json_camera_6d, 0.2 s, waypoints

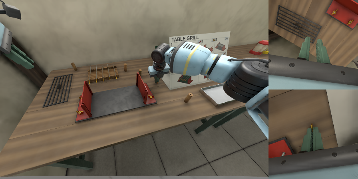R 151 -61 604, 11 53 84, 98 -22 1, 3. L -390 -97 330, -1 48 88, 50 76 -41, 16. Base. Head 0 47. Camera 422, 0 -69 -73
{"right": {"position": [0.151, -0.061, 0.604], "rotation": [-0.189, -0.820, 0.540, 0.975, -0.221, 0.005], "gripper": 0.003}, "left": {"position": [-0.390, -0.097, 0.330], "rotation": [0.866, -0.434, 0.247, 0.499, 0.762, -0.413], "gripper": 0.016}, "base": [0.000, 0.000, 0.000], "head": [0.000, 0.813]}

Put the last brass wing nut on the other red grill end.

{"right": {"position": [0.149, -0.082, 0.577], "rotation": [-0.089, -0.832, 0.548, 0.988, -0.145, -0.060], "gripper": 0.000}, "left": {"position": [-0.390, -0.097, 0.330], "rotation": [0.866, -0.434, 0.247, 0.499, 0.762, -0.413], "gripper": 0.016}, "base": [0.000, 0.000, 0.000], "head": [-0.002, 0.811]}
